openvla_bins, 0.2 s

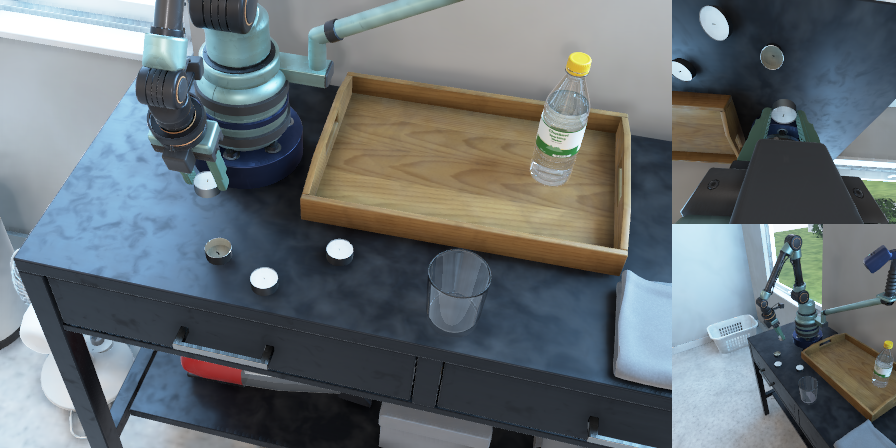R -179 -63 1167, 7 39 92, -97 -18 15, 37. Camera 1673, 1 -68 -73

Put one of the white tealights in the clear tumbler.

144 117 106 125 111 112 98
